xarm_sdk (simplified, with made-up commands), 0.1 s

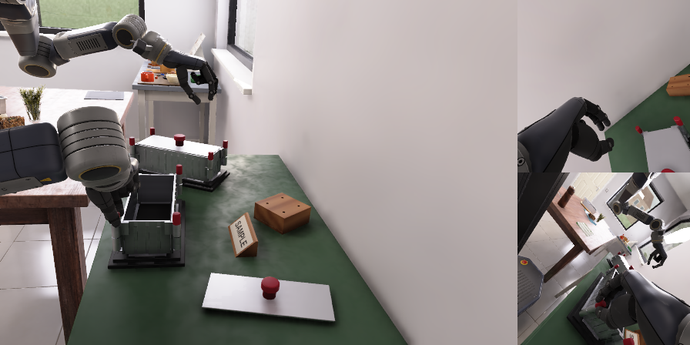R 332 -168 98, 15 25 -96, -20 96 22, 5, tips 15 37 124, 24 56 125, 6 59 125, -10 43 56, -22 42 51. L 508 270 204, 39 -5 -92, -92 11 -39, 20, tips 15 -29 125, 24 -64 126, 7 -64 126, -10 -40 66, -21 -39 60. Base. Camera 421 -765 426, 22 90 -38, 98 -20 8
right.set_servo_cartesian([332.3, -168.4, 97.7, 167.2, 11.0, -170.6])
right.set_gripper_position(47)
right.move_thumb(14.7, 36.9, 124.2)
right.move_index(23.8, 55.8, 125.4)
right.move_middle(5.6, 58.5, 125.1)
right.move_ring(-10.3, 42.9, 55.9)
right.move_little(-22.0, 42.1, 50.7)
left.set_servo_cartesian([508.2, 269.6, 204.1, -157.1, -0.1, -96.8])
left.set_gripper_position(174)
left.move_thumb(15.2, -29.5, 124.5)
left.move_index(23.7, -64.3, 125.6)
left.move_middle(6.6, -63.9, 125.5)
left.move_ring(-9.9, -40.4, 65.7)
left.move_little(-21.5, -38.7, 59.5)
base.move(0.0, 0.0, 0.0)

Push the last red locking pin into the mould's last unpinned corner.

right.set_servo_cartesian([332.4, -168.4, 96.7, 167.1, 10.9, -170.6])
right.set_gripper_position(66)
right.move_thumb(14.7, 34.9, 124.2)
right.move_index(23.8, 57.8, 125.4)
right.move_middle(5.6, 60.5, 125.1)
right.move_ring(-10.6, 42.4, 55.8)
right.move_little(-21.6, 42.1, 50.6)
left.set_servo_cartesian([508.1, 269.5, 204.2, -157.1, -0.2, -96.8])
left.set_gripper_position(173)
left.move_thumb(15.3, -29.3, 124.5)
left.move_index(23.6, -64.5, 125.6)
left.move_middle(6.6, -64.0, 125.5)
left.move_ring(-9.9, -40.5, 65.6)
left.move_little(-21.2, -38.7, 59.5)
base.move(-0.2, -0.1, 0.0)
